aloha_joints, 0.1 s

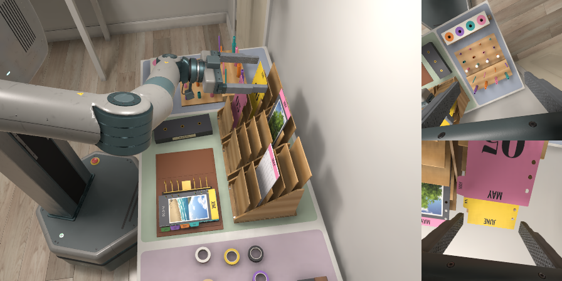R joints 84 1 -116 96 -2 -78 113, 723 165 246, 93 29 -21, -29 96 0, 110. L joints 115 68 -95 111 -74 104 -135, 503 420 420, 0 0 -100, 0 100 0, 128. Torso joints 777. Camera 745 -536 909, -14 55 -82, 98 18 -5
[2.015, 1.182, -1.655, 1.937, -1.295, 1.814, -2.360, 1.00, 1.462, 0.011, -2.028, 1.679, -0.043, -1.362, 1.981, 0.86, 0.777]

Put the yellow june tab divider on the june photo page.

[2.015, 1.182, -1.655, 1.937, -1.295, 1.814, -2.360, 1.00, 1.458, 0.012, -2.028, 1.661, -0.045, -1.342, 1.979, 0.86, 0.777]
